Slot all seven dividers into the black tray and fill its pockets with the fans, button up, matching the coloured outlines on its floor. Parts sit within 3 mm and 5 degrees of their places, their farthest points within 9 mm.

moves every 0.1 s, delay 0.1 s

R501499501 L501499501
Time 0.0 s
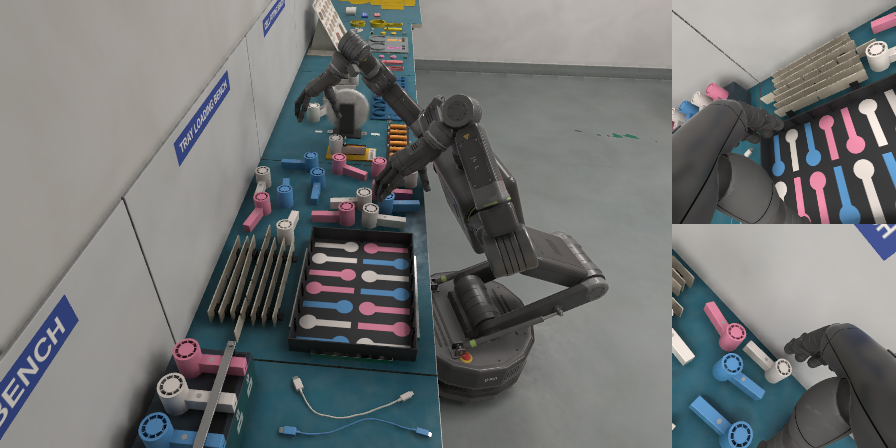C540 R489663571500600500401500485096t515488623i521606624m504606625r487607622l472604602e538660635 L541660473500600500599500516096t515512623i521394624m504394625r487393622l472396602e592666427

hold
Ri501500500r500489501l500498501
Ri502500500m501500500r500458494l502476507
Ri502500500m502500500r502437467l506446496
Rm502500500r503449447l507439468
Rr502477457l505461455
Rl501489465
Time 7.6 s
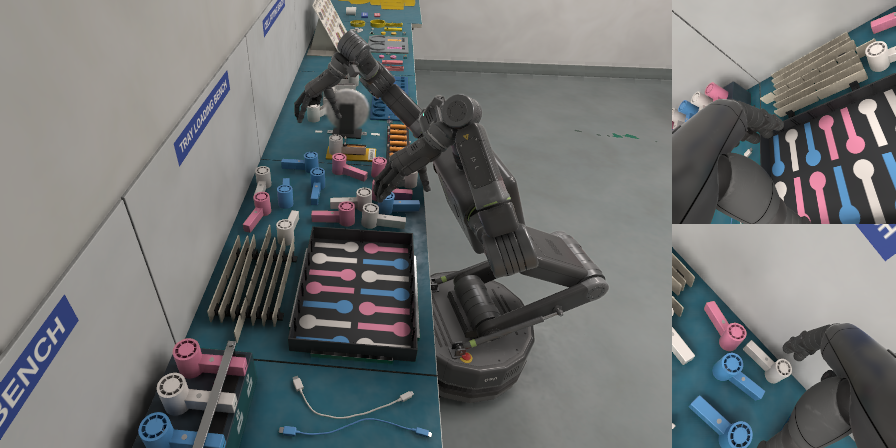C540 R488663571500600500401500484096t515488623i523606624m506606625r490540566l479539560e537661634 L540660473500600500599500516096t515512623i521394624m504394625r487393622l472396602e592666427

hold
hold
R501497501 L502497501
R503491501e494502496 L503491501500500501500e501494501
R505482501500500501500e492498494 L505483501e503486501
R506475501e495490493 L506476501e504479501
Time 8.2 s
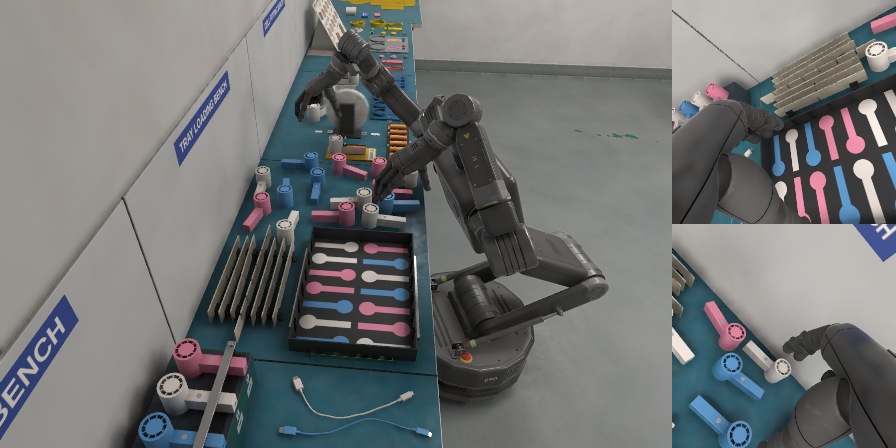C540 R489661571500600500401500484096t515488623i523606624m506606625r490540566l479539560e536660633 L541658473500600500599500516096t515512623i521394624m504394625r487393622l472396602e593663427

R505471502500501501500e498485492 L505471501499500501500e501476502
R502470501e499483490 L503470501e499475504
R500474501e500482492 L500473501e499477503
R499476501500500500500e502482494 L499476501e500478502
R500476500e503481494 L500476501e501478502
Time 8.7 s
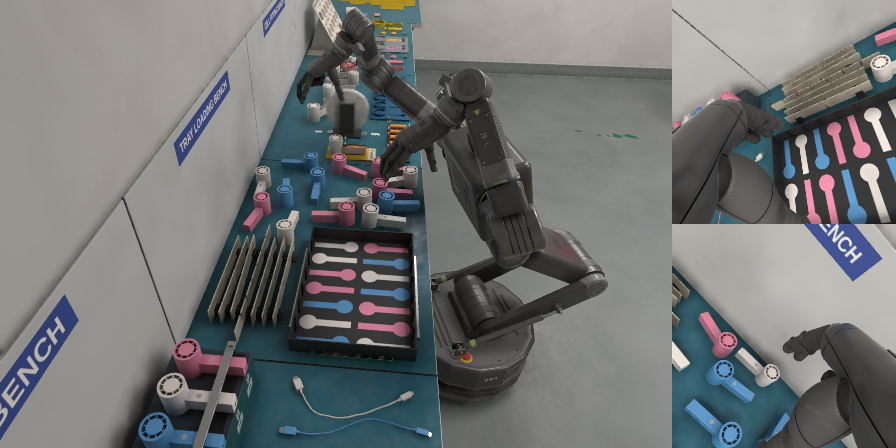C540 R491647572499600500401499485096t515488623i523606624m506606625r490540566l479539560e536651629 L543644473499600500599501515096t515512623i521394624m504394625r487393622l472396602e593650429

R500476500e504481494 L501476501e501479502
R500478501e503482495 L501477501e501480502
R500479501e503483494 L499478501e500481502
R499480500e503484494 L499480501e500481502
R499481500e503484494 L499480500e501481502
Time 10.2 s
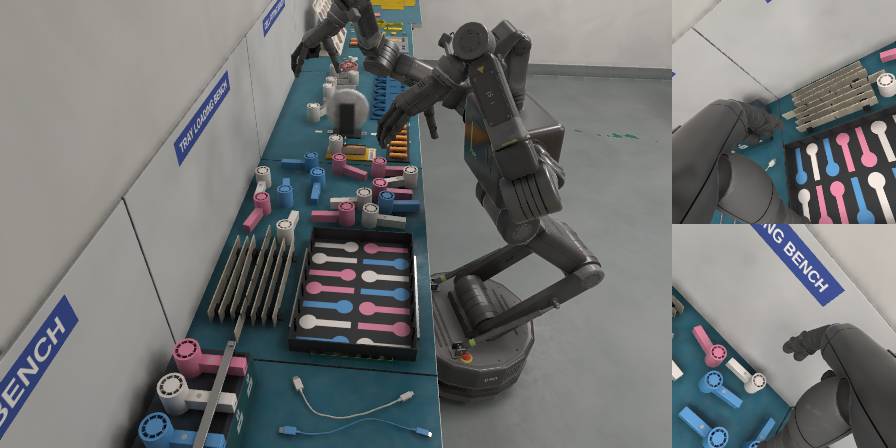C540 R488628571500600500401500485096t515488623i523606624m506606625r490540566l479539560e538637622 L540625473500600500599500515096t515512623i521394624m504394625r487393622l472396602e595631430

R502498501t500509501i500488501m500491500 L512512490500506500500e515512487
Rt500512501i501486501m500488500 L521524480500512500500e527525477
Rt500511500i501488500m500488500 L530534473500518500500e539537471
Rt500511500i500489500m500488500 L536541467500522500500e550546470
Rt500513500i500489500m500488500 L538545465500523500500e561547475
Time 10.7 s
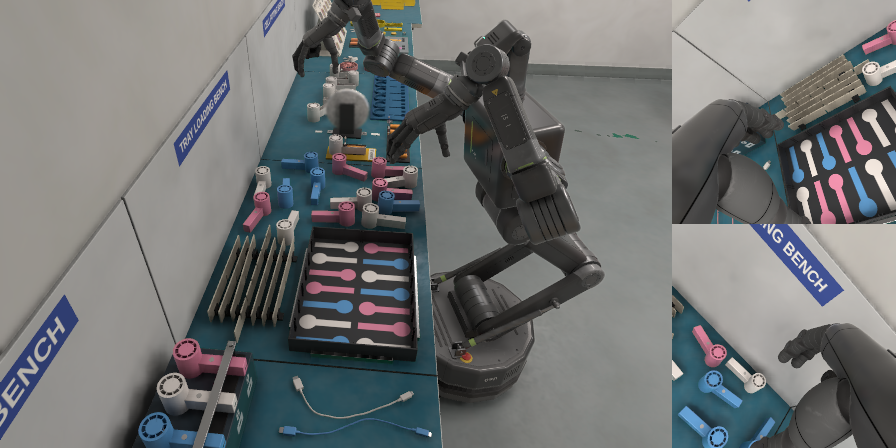C540 R488628571500600500401500485075t515501624i524589626m506593625r490540566l479539560e538636622 L550636464500600500600500496096t515512623i521394624m504394625r487393622l472396602e611646418

Rt500514500i500488500m500488500 L538546465500523500500
Rt500512500i500488500m500488500 L538546466500523500500
Rt500510500i500488500m500488500 L538545466500524500500
Rt500509500i500487500m500488500 L539545466500524500500
Rt500509500i500487500m500488500 L537544466500523500500
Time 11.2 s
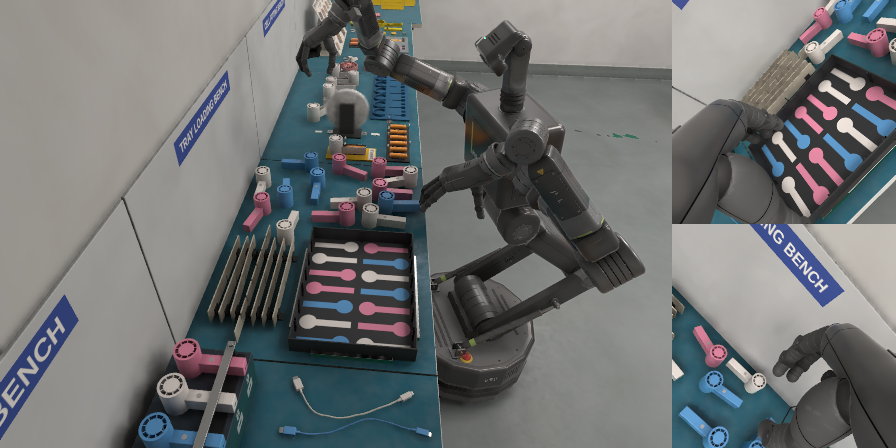C540 R489628571500600500401500485038t515519624i524570626m506573625r490540566l479539560e538637622 L569660446500600500590500456096t515512623i521394624m504394625r487393622l472396602e646665415

Rt500510500i500494500m500488500 L534540469499521500500e547517513
Rt500510500i500494500m500492500 L526530477499516500500
Rt500510500m500494500 L517519486499510500500
Rt500503499i499495499m500497499r500500499l500500499 L508508493500505500500
Rt501513496i498492497m500491497r500500497l500500498
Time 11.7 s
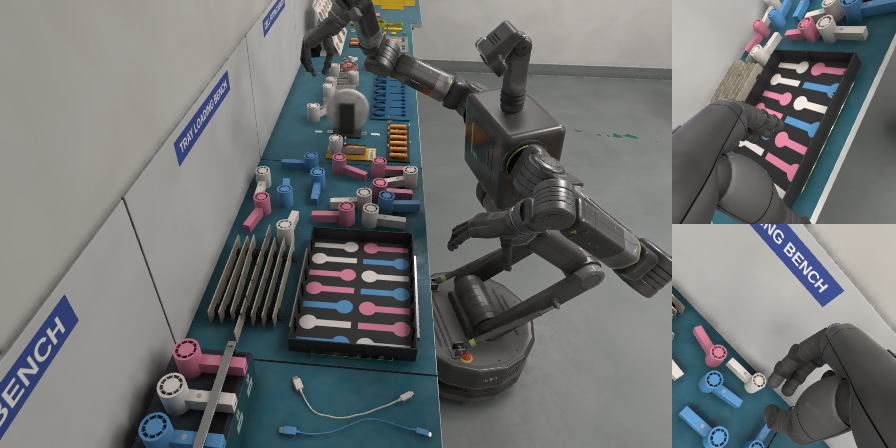C540 R489628571500600500401500485010t515533625i524558626m506559626r490540566l479539560e538637622 L582677433500600500574500433096t515512623i521394624m504394625r487393622l472396602e661670420

Rt500501500i500499500m500499500r500500499l501500500 L500499501
Rt500507498i500498499m500497499r500500499l501500499
Rt501512496i499495498m500496498r500501498l500500498
Rt500498500i500502500m500501500r500500501l500500501
Rt499494503i501505502m500504502
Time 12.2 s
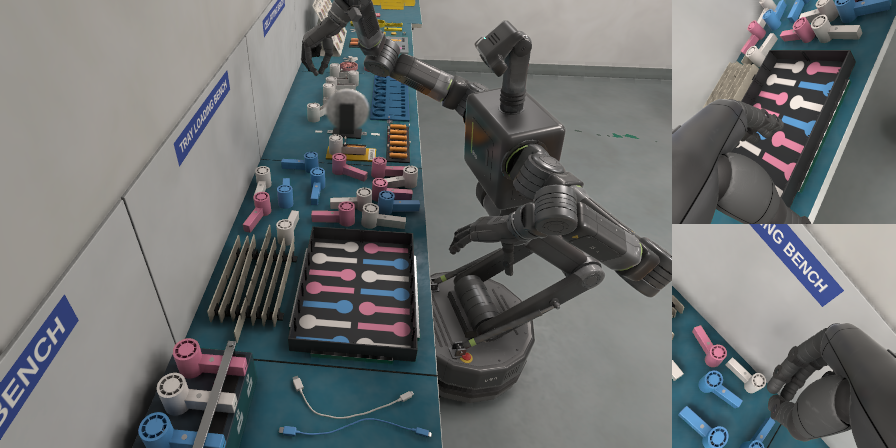C540 R489628571500600500401500485000t516543621i523553624m506553623r490541564l479539558e538637622 L582677433500600500574500432096t515512623i521394624m504394625r487393622l472396602e661670420

L501497502
hold
hold
hold
B501502501
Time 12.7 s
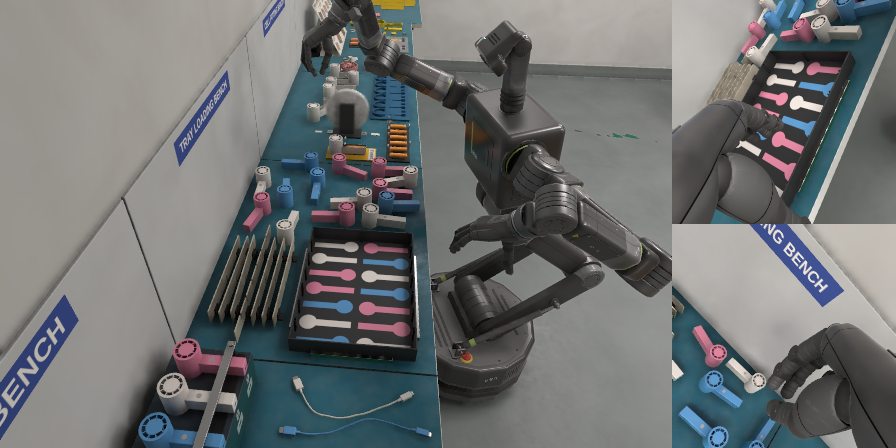C540 R489628571500600500401500485007t515536625i524558626m506557625r490540566l479539560e538637622 L582676433500600500574500432096t515512623i521394624m504394625r487393622l472396602e661670420

B504509503
B508519505
B512530508
B515540511
B518548514
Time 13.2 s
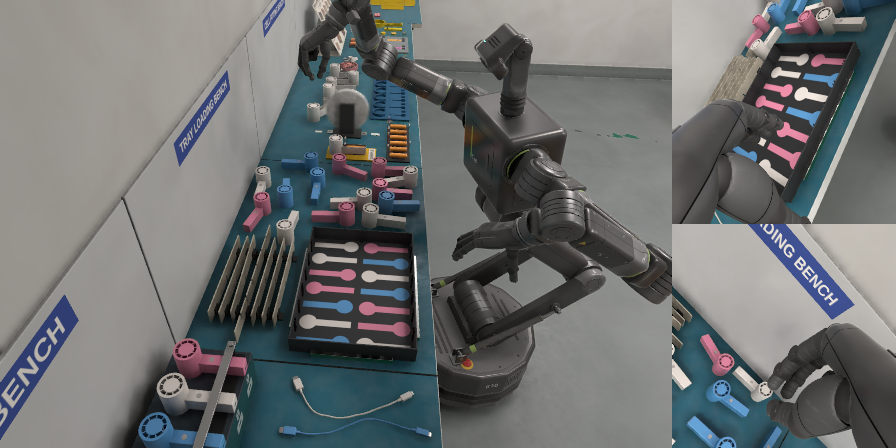C540 R486628557500600500402500482007t515536625i524558626m506557625r490540566l479539560e534637608 L582676421500600500575500434096t515512623i521394624m504394625r487393622l472396602e662670409

B520555515
B522560516
B523562517
B524562518
B524563518
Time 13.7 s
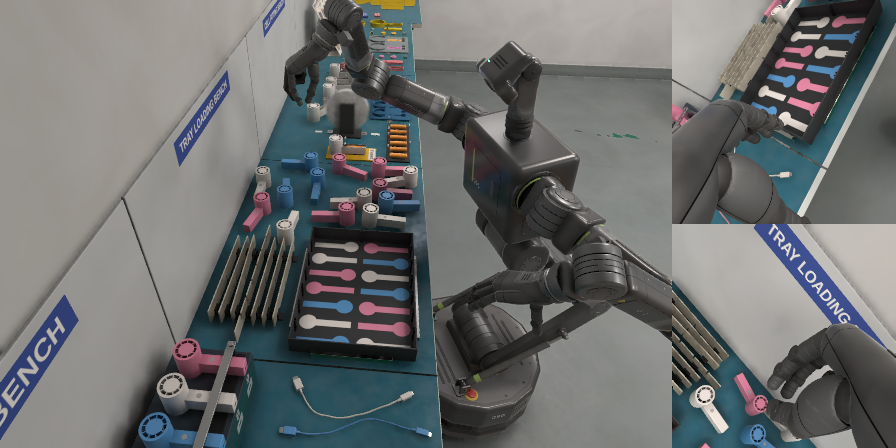C540 R480628516500600500403500477007t515536625i524558626m506557625r490540566l479539560e524637570 L584676386500600500579500439096t515512623i521394624m504394625r487393622l472396602e664670379

B522559516
B520554515
B519549514
B516541512
B512531509
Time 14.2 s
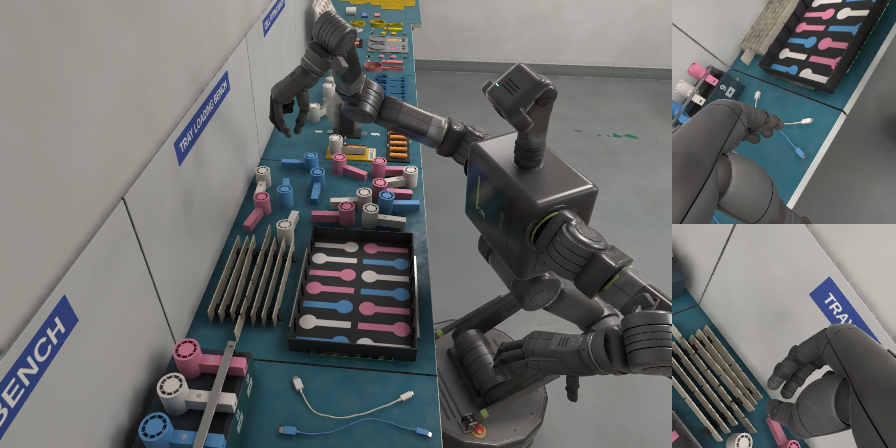C540 R476628479500600501404500472007t515536625i524558626m506557625r490540566l479539560e518637537 L587677355500600501582501443096t515512623i521394624m504394625r487393622l472396602e667670353

B508521506
B504510503
hold
hold
hold
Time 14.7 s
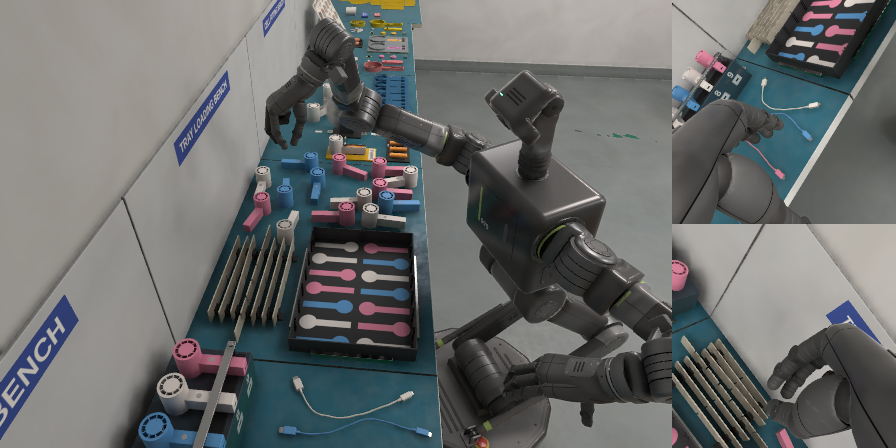C540 R476627473500600500404500471007t515536625i524558626m506557625r490540566l479539560e517637530 L588676350500600500583500444096t515512623i521394624m504394625r487393622l472396602e668670347

hold
hold
hold
hold
hold
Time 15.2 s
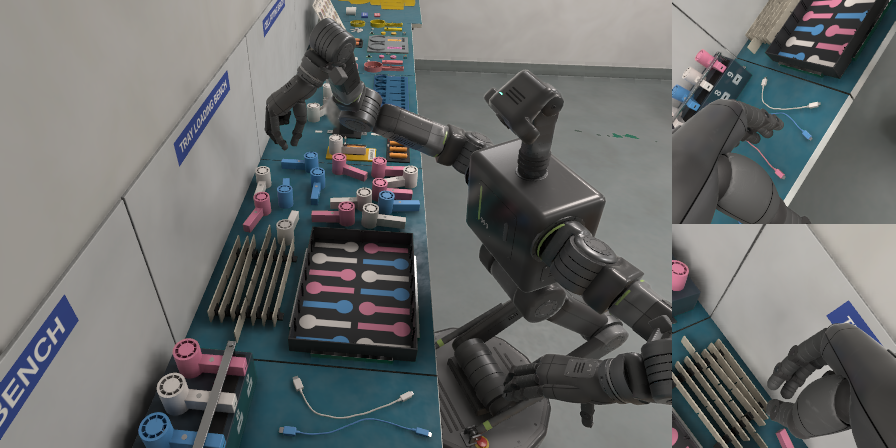C540 R476628472500600500404500471007t515536625i524558626m506557625r490540566l479539560e517637529 L588677349500600500583500444096t515512623i521394624m504394625r487393622l472396602e668670348

R500507502e499504505
R500517501e499505513
R499532501e499510524
R497543501500502500500e500513529
R489553501500505499500e497521521
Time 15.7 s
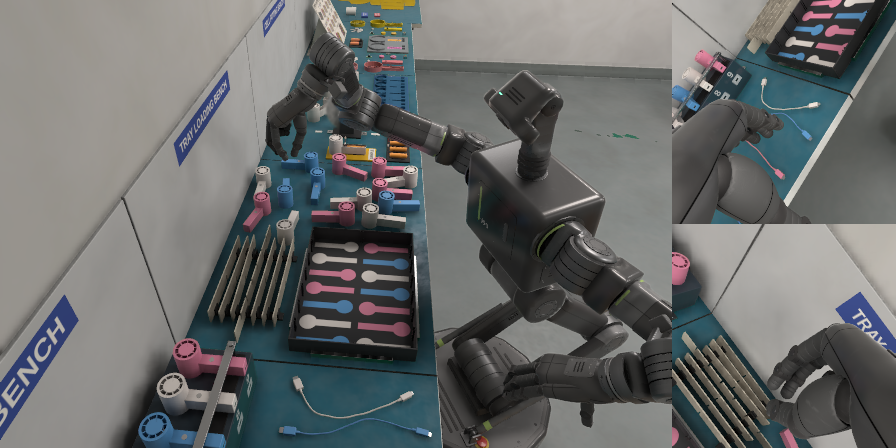C540 R475642472500600501404500472007t515536625i524558626m506557625r490540566l479539560e517640537 L588676349500600500583500444096t515512623i521394624m504394625r487393622l472396602e668670347

R482560501500507499500e494528513
R476563500499509499500e493534508
R475563500499509499500e494532505
R475564501500510499500e495531502
R476562501500510499500e496529499
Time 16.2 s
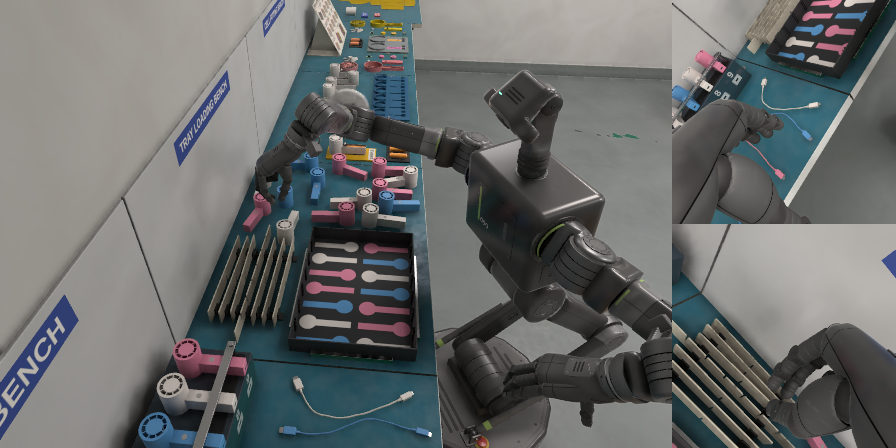C540 R464671472502600500401502486007t515536625i524558626m506557625r490540566l479539560e514656542 L588676349500600500583500444096t515512623i521394624m504394625r487393622l472396602e668670348

R476563500500510499500e497530497 L501499501
R475562500500509499500e497533493
R475563500500509499500
R476562501500510499500
R479558501500509500500
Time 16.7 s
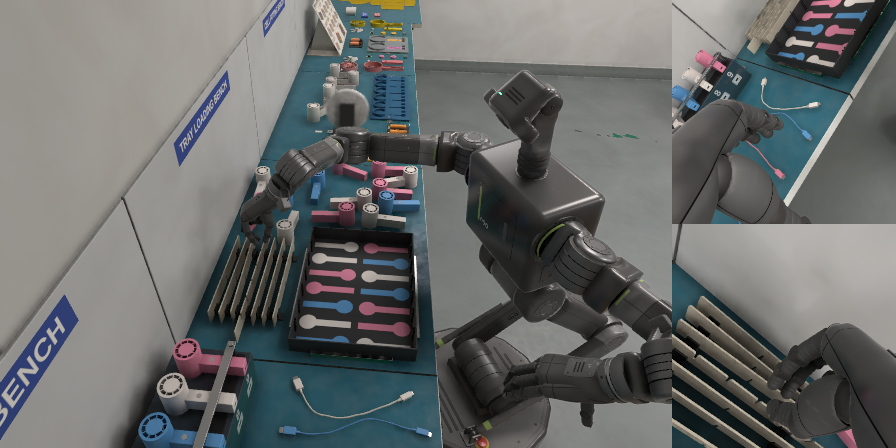C540 R451703471505600500400505503007t515536625i524558626m506557625r490540566l479539560e512672538 L588677349500600500583500444096t515512623i521394624m504394625r487393622l472396602e668671348

R484554501500507500500
R491540501
R496526501
R499510501
R501503501
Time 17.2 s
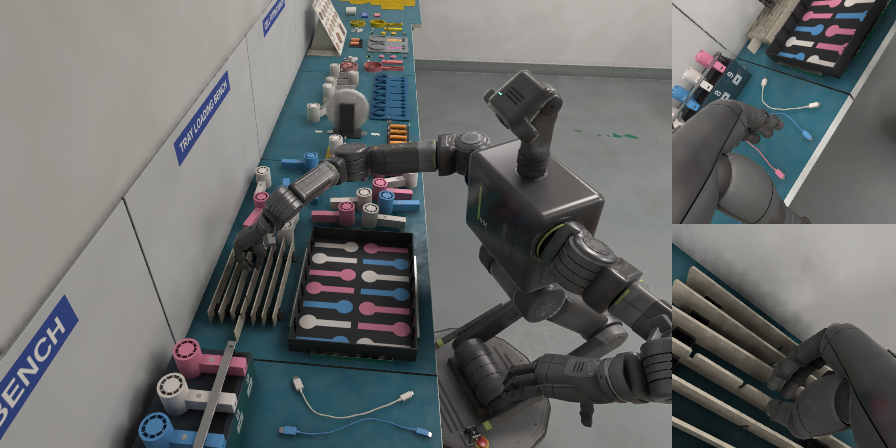C540 R446722471505600500401505509007t515536625i524558626m506557625r490540566l479539560e513680535 L588677349500600500583500444096t515512623i521394624m504394625r487393622l472396602e668670348

R501499501
hold
hold
R500504501500501500500
R500508501e501501500
R501511501
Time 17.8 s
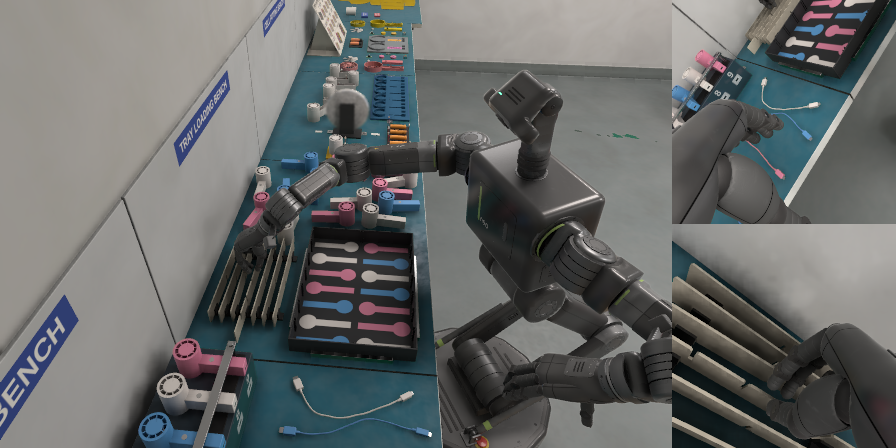C540 R446724471505600500401505510007t515536625i524558626m506557625r490540566l479539560e513681535 L588677349500600500583500444096t515512623i521394624m504394625r487393622l472396602e668670348

R500509501
R500507501
R500502501499500500500
R501500501
Rm501503501
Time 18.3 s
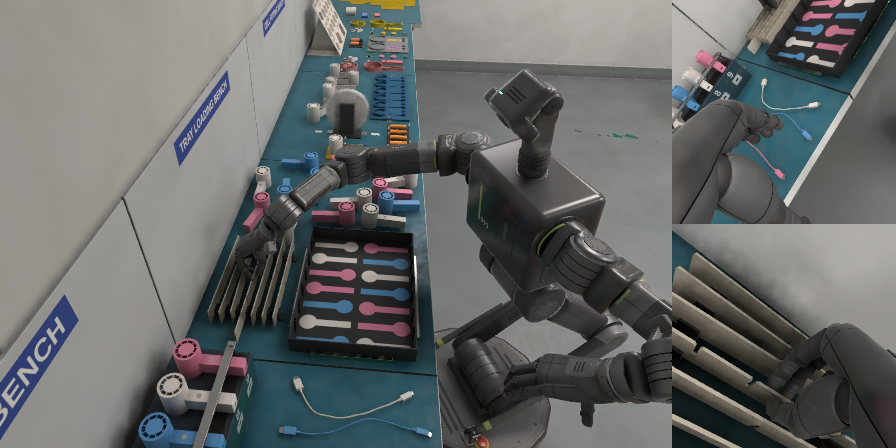C540 R446727471505600499401505510006t515536625i524558626m506556625r490540566l479539560e513682535 L588677349500600500583500444096t515512623i521394624m504394625r487393622l472396602e668670348

R500500501
hold
Rm500503501
hold
Rt500504500i500496500m500499501
Rt500506500i500494500m500496501
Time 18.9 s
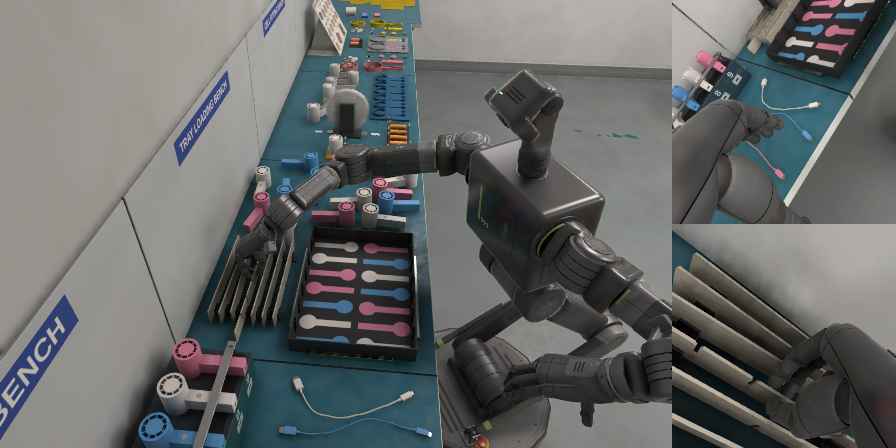C540 R446727471505600499401505510005t515537625i524557626m506556625r490540566l479539560e513682535 L588677349500600500583500444096t515512623i521394624m504394625r487393622l472396602e668670348

R500498501t500506499i500493499m500495500
R500492501t501506498i499497498m500498498
R501484501t502516494i498494497m499494496r500500498l500500498
R501470501t503525489i497490495m499491494r500500497l501500497
R503460501t503525489i497487495m499489494
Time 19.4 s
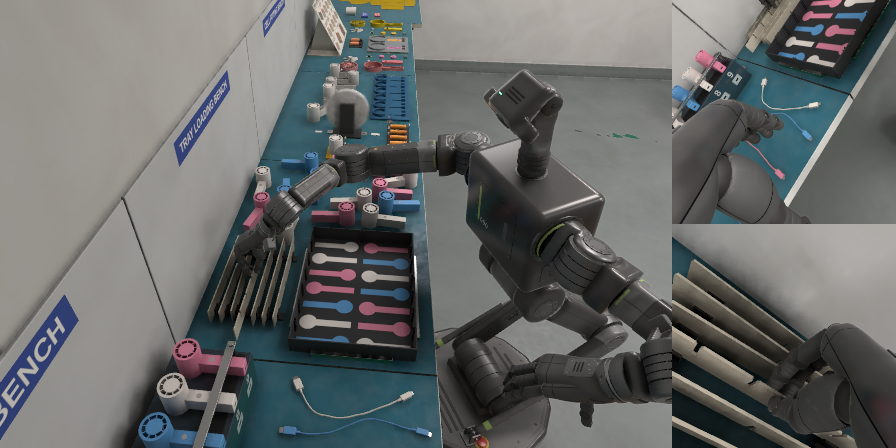C540 R446721471505600499401505510000t515541624i524554625m506554625r490540564l479539558e513680535 L588677349500600500583500444096t515512623i521394624m504394625r487393622l472396602e668670348

R513455500500500501500m499488494r500500497l501501497
R527459498501500501500r500500497e500482510
R545473496501500502500l500500498e501489515
R560489495501500503500r500500497l500500498e503499516
R569500495501500503500e503506513
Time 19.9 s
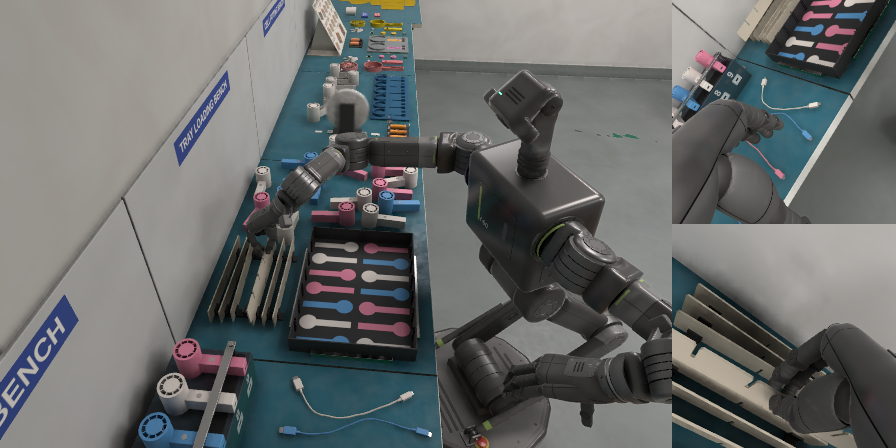C540 R466706469501600500401501510000t514541624i524553626m506554625r490540560l479540554e513674540 L588676349500600500583500444096t515512623i521394624m504394625r487393622l472396602e668670348

R570500494501500503500r500501497l500501498e502505506
R569500494501500503500e500494500
R568499493501500503500e498477496
R569500494501500503500r500501499l500501498e497464488
R567501494502500503500e496458480
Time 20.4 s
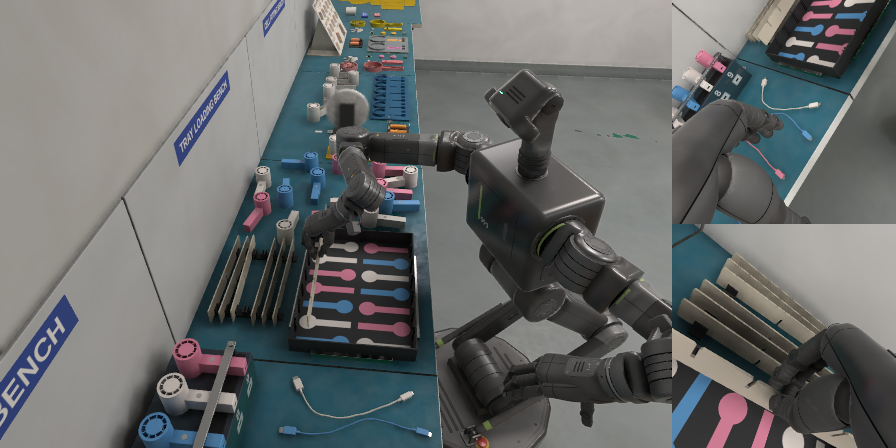C540 R497705466494600502401494510000t514541624i524553626m506554625r490541557l478541552e513667541 L588677349500600500583500444096t515512623i521394624m504394625r487393622l472396602e669670348

R560507495502500502500e497460475
R547512496501500501500r499501499e500466472
R529517498e501475480
R512516500e501486489
R502511501e501494495
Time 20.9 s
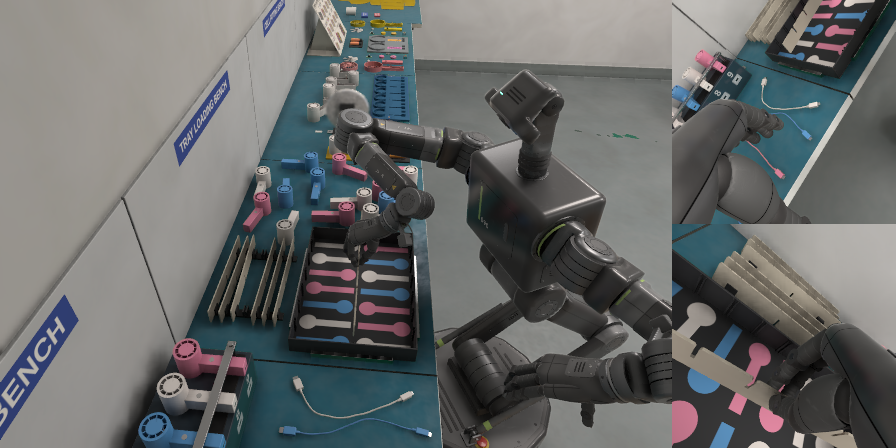C540 R517712464491600503401491510000t514541624i524553626m506554625r490542556l478542551e513653531 L588677349500600500583500444096t515512623i521394624m504394625r487393622l472396602e668670348

hold
R500500501500500500500
hold
R500499501
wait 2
R499499501
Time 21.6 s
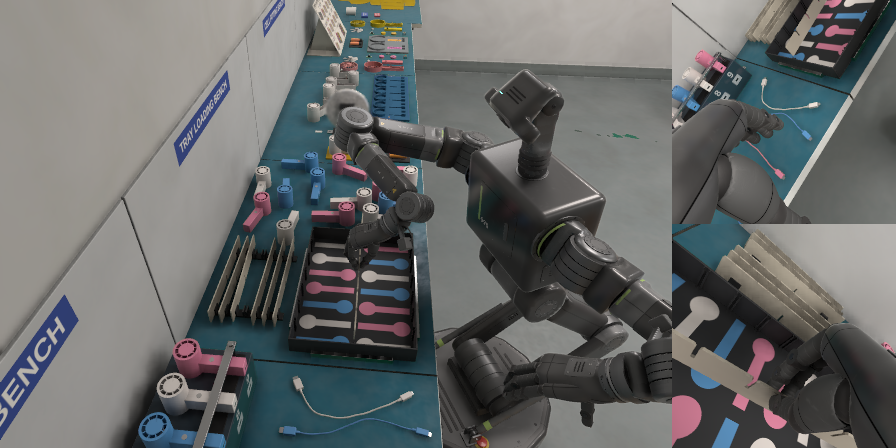C540 R517713464491600503401491510000t514541624i524553626m506554625r490542556l478542551e513652530 L588677349500600500583500444096t515512623i521394624m504394625r487393622l472396602e668670348

hold
hold
hold
R499501502499501498500e501498501
R498503502498502496500e502496502
R498505501
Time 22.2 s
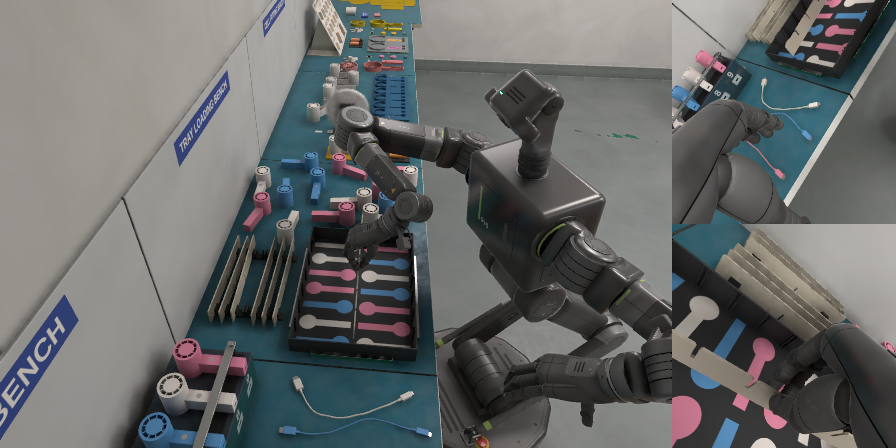C540 R516713464494600502401494511000t514541624i524553626m506554625r490542556l478542551e513651531 L588677349500600500583500444096t515512623i521394624m504394625r487393622l472396602e668670348

R499505501e501496498
R500506501e501496496
R500506500501500500500
R500505499
R500503498500500500500
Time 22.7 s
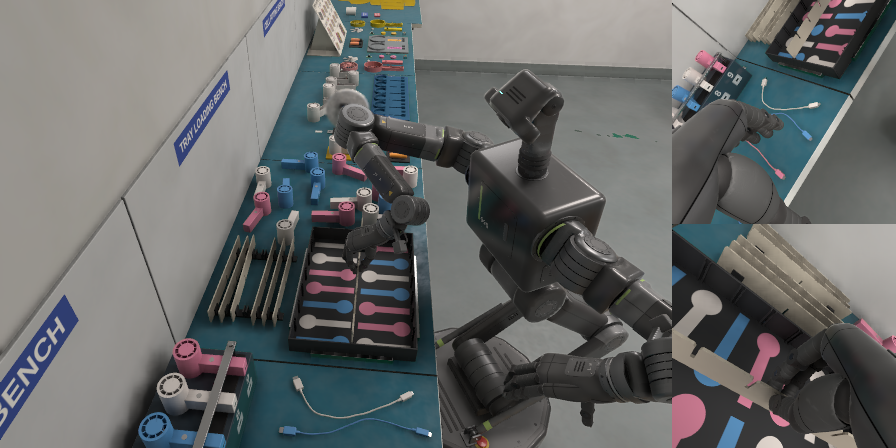C540 R516717464495600503401495512000t514541624i524553626m506554625r490542556l478542551e513651530 L588676349500600500583500444096t515512623i521394624m504394625r487393622l472396602e668670348

R500502499498500500500
R500503501497500500500
R500504502497500500500
R500504502497500501500
hold
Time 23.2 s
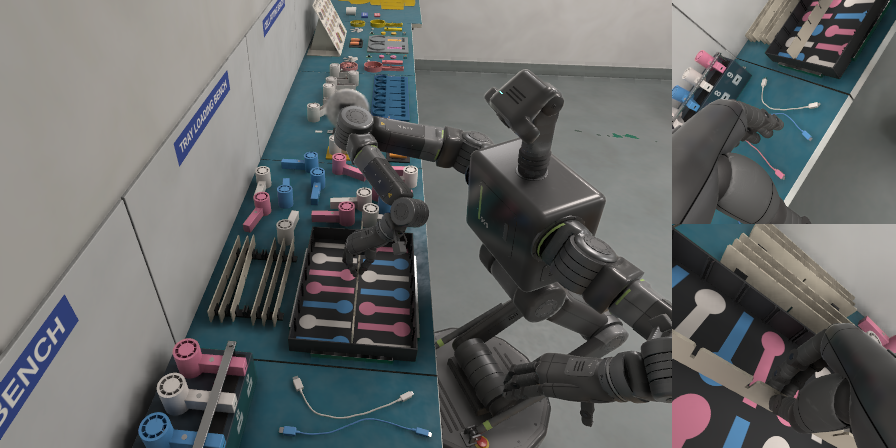C540 R516719464495600499401495512000t514541624i524553626m506554625r490542556l478542551e513652531 L588676349500600500583500444096t515512623i521394624m504394625r487393622l472396602e668670348

hold
hold
R500501501
R500504502500500501500
R501509502
R500513501
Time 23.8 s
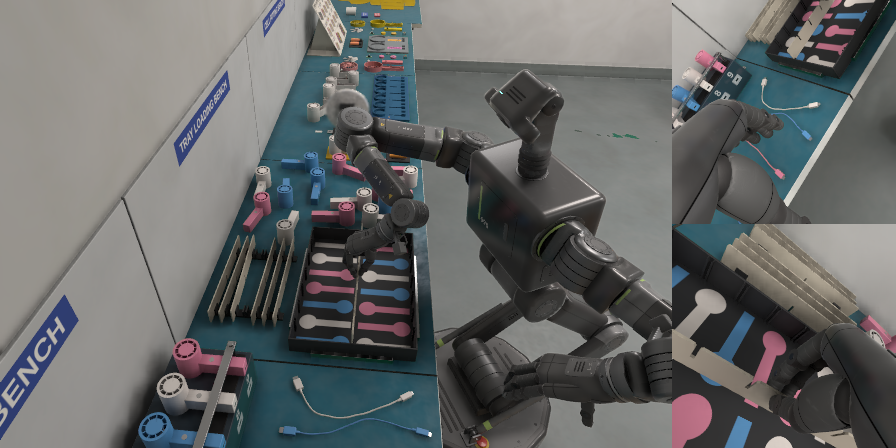C540 R516720464494600498401494512000t514541624i524553626m506554625r490542556l478542551e513654531 L588677349500600500583500444096t515512623i521394624m504394625r487393622l472396602e668670348

R500515501
R500514501
R500511501
R500508501
R500504501
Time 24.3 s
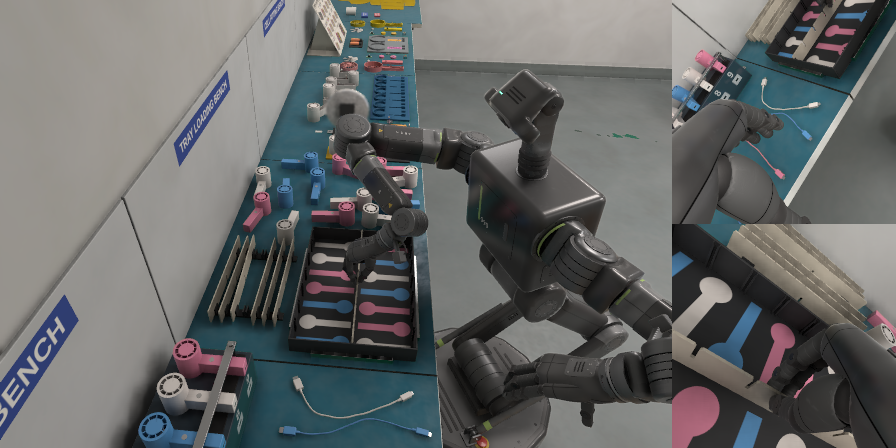C540 R516727464494600498401494512000t514541624i524553626m506554625r490542556l478542551e512658530 L588677349500600500583500444096t515512623i521394624m504394625r487393622l472396602e668670348

R500501501
Ri497487494r500501499
hold
hold
R500500501t501512495i498493497m500494497
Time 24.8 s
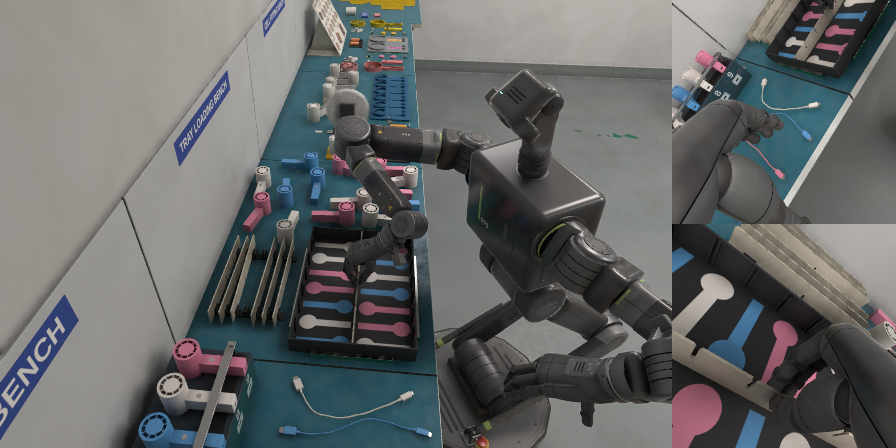C540 R516728464493600498401494512000t514541624i524553625m506554625r490543556l478542551e512659530 L588677349500600500583500444096t515512623i521394624m504394625r487393622l472396602e668670348

Rt499500500i499500500m500500501r500499500
Rt500499500i500501500m500501500
R500499501t500499500i500502500m500502500
Rt500499500i500502500m500502500
R500496501t500498500i500503500m500503500
R500489501i500502500e501490500
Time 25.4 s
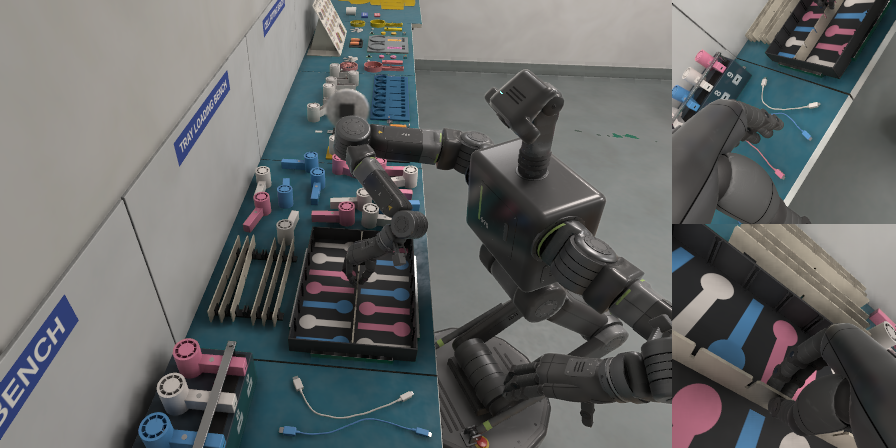C540 R516728464494600498401494512003t514539624i524556626m506557626r490542556l478542551e512658530 L588677349500600500583500444096t515512623i521394624m504394625r487393622l472396602e668670348

R498480501m500500499r500499502l500499501
R489472502t501499500r500499503l501498505
R476470504501500500500t501499500r500499507l500499504
R455478505r500499506l500499503
R438491507501499501500l501499504e505495522
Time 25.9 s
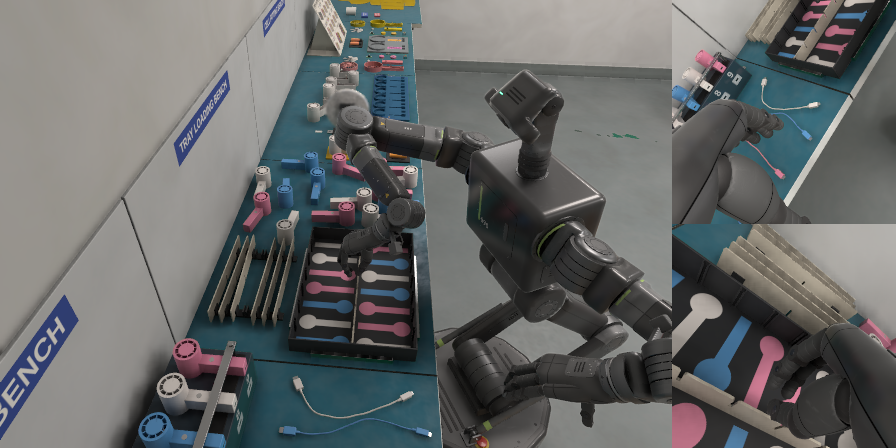C540 R510716465493600499401494512006t515537625i524558626m506557625r490541561l478540555e514651537 L588676349500600500583500444096t515512623i521394624m504394625r487393622l472396602e668670348

R427499508r500500502l501499504e504499520
R426500509501499502500m500500501r500500502
R429504509501499502500r500500502
R438507507l500500501
R459513505r500500501e498509498
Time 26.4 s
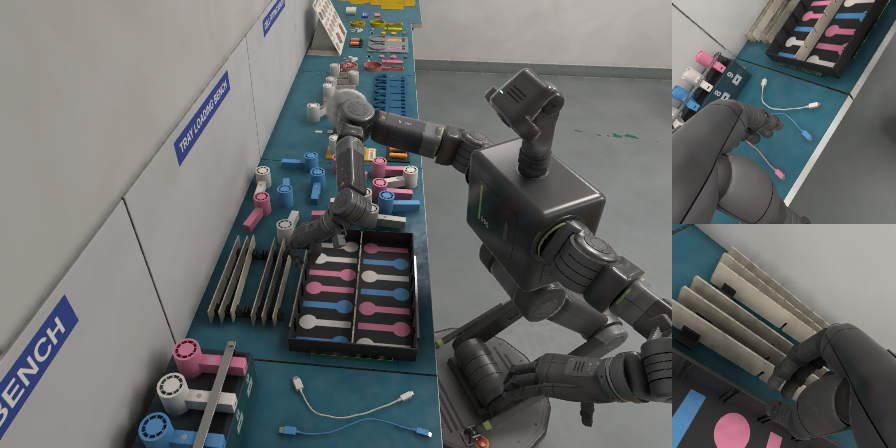C540 R474716468492600501401492510006t515536625i524558626m506557626r490540565l479539559e514654542 L588677349500600500583500444096t515512623i521394624m504394625r487393622l472396602e669670348

R481518502e498507497
R496514501e498506497
R500506501500500501500
hold
hold
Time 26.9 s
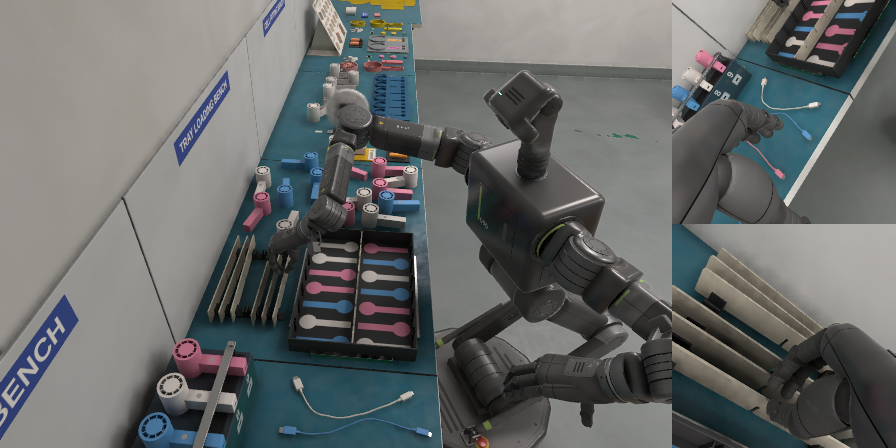C540 R466722469491600501401491510006t515536625i524558626m506557626r490540566l479539559e514656541 L588677349500600500583500444096t515512623i521394624m504394625r487393622l472396602e668671347

R501499501
hold
hold
R501499500
hold
hold
R501500501
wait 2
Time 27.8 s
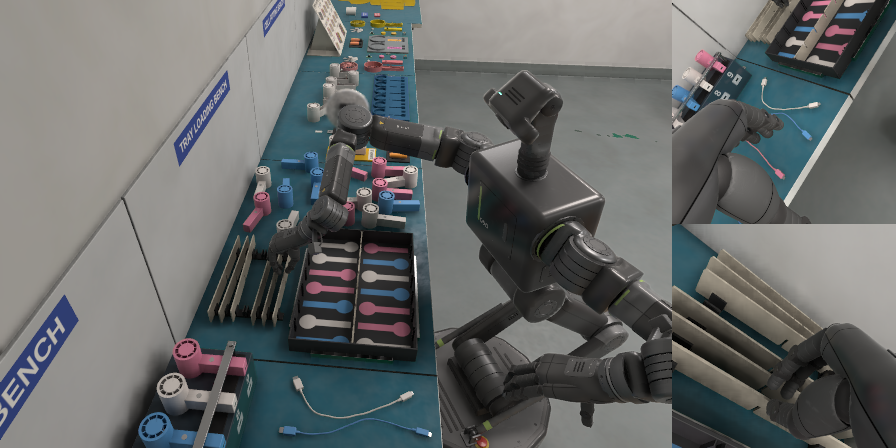C540 R467722469491600501401491510006t515536625i524558626m506557626r490540566l479539559e514656541 L588677349500600500583500444096t515512623i521394624m504394625r487393622l472396602e668671347

R500504501
R500509501
R501512501
R501510501
R500506501500499500500
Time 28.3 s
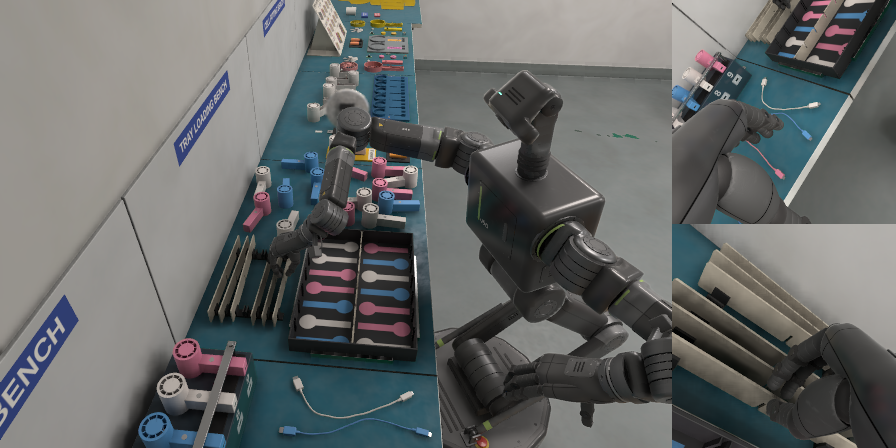C540 R467726469491600501401491510006t515536625i524558626m506557626r490540566l479539559e513658541 L588677349500600500583500444096t515512623i521394624m504394625r487393622l472396602e668671347

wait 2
Rm500501500
hold
Rm501502500
hold
R500500502
Rm500502500
hold
Rm500503501
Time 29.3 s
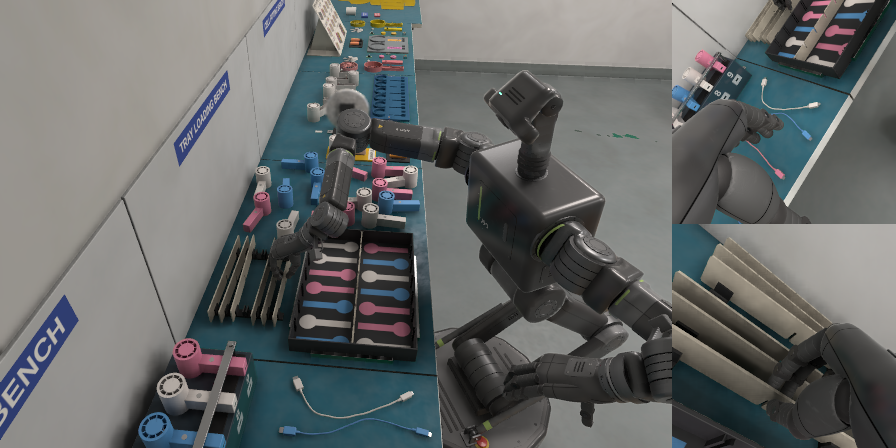C540 R467727469491600501401491509006t515536625i524558626m507557624r490540566l479539559e513659541 L588677349500600500583500444096t515512623i521394624m504394625r487393622l472396602e668671347

Rm500503501
hold
Rt500505500i500494500m500497501
hold
Rt500506500i500494500m500496501
Rt500503499i499497499m500499499
Rt501512495i498494497m499496497r500500499l500500499
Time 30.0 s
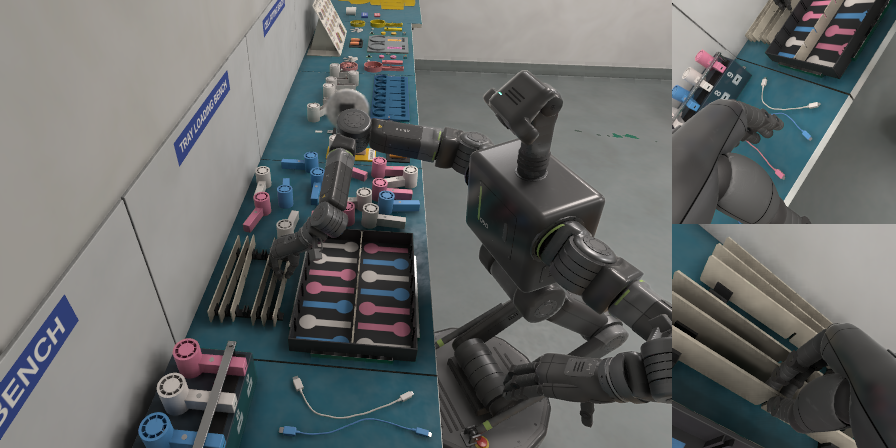C540 R467727469491600501401491510000t515539625i524554626m507554626r490540566l479539559e513659541 L588677349500600500583500444096t515512623i521394624m504394625r487393622l472396602e668671347

Rt502521491i497489495m499492495r500500497l501500497
Rt503526488i497486494m499489494
Rr500500497l501501497
R500495501r500500497l501501497
R500488501i495487494
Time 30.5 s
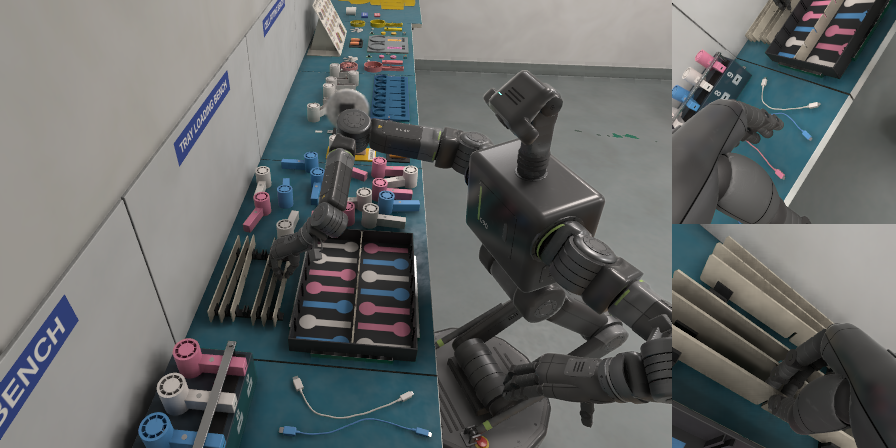C540 R467727469491600501401491510000t515541624i526553626m507554624r490540562l479540555e513659541 L588677349500600500583500444096t515512623i521394624m504394625r487393622l472396602e668671347

R500477501r500500497l500500498
R501465501e503481501
R507458504500495500500r500501497l500500498
R517458511500486500500
R529470519501476499500
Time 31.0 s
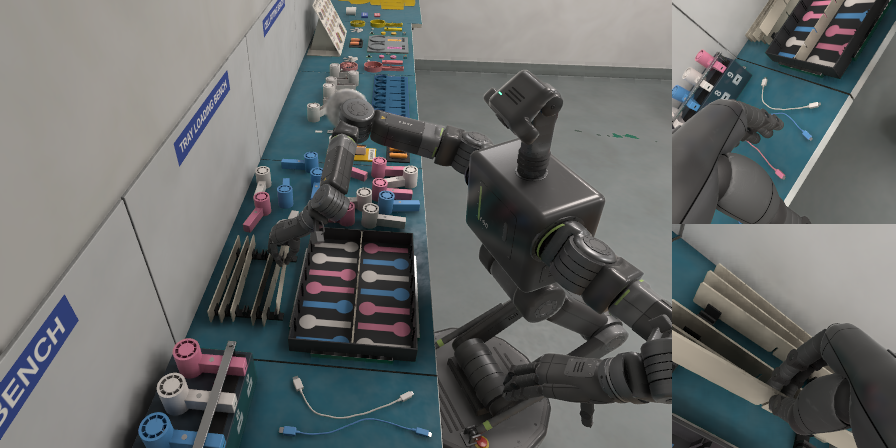C540 R470711470491600500400491501000t514541624i524553625m507554625r490541558l479540552e516651547 L588677349500600500583500444096t515512623i521394624m504394625r487393622l472396602e668670348

R539484526501467499500t504524489r500501498l500501499e525495560
R545496529501461499500e531504563
R547500530500460499500e537510564
R548499529500459500500r499502499l500501499e541513559
R548501529500459500500e543515552
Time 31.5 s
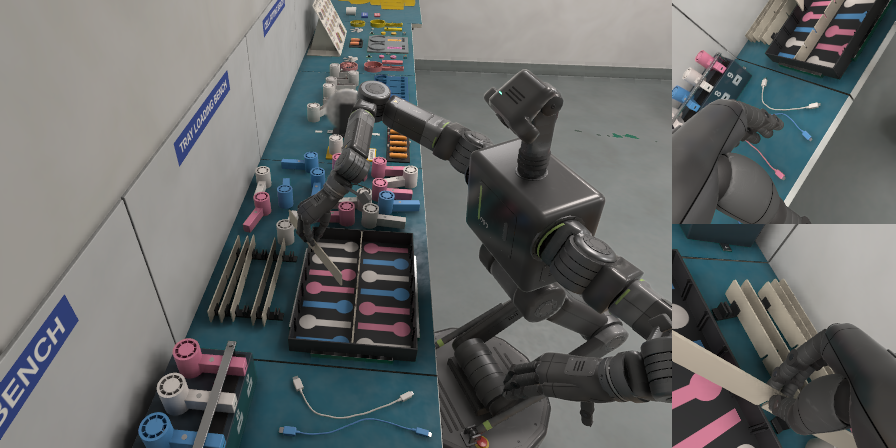C540 R491707484492600497419492441000t515541624i524553625m507554625r490542556l478541551e532653577 L588676349500600500583500444096t515512623i521394624m504394625r487393622l472396602e668670348

R547500529500459500500
R546500529500459500500
R545501528500460501500
R543504527499462501500
R533510520499471500500
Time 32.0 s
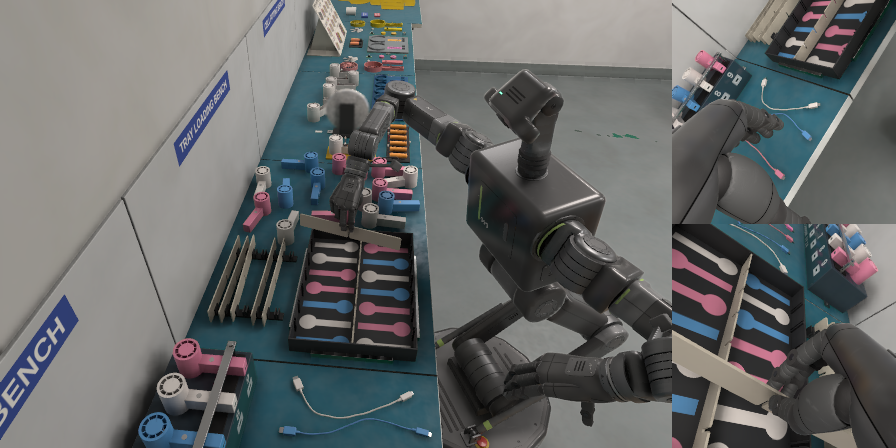C540 R515707498493599492476491403000t515541624i524553625m507554625r490543556l478542551e554662596 L588676349500600500583500444096t515512623i521394624m504394625r487393622l472396602e668670348

R518516512500483499500
R506516504
R500509501
hold
hold
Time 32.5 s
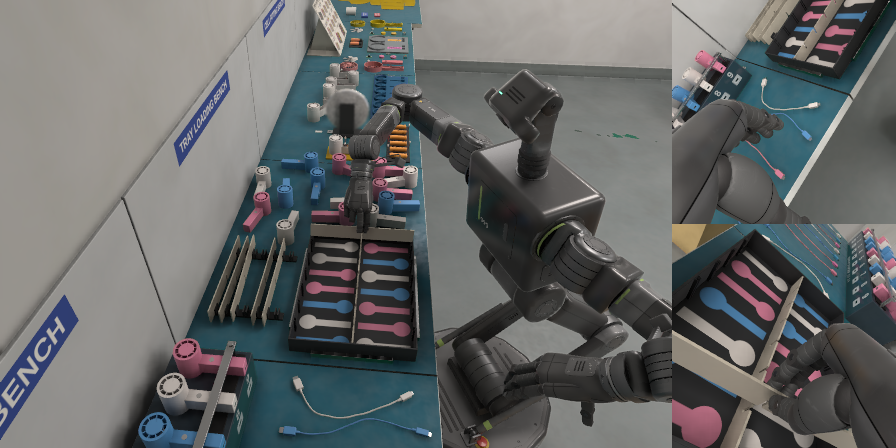C540 R520713501495600491490491401000t515541624i524553625m507554625r490543556l478542551e557664598 L588676349500600500583500444096t515512623i521394624m504394625r487393622l472396602e668670348

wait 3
R499500500
hold
R499500500
hold
hold
R499500499500502501500
R499501499500504501500
R499502500500504501500
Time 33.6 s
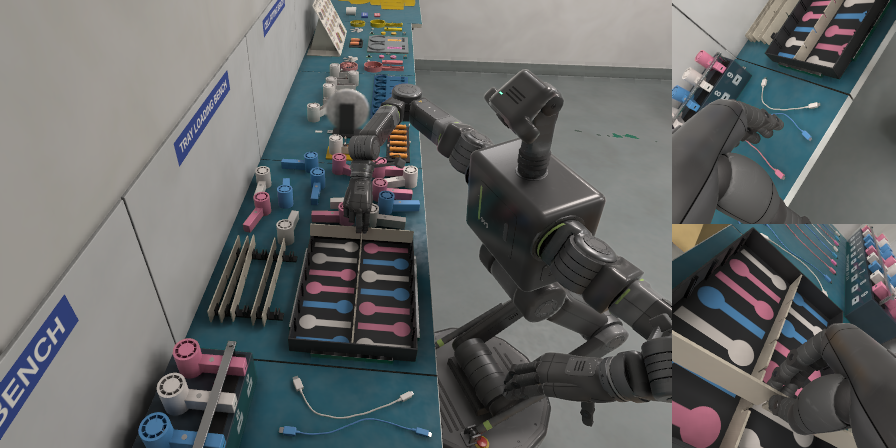C540 R519713500494599492487491401000t515541624i524553625m507554625r490543556l478542551e557664598 L588676349500600500583500444096t515512623i521394624m504394625r487393622l472396602e668670348

R500503500
R500504500
R500505500
R499506501
R500507500500500501500
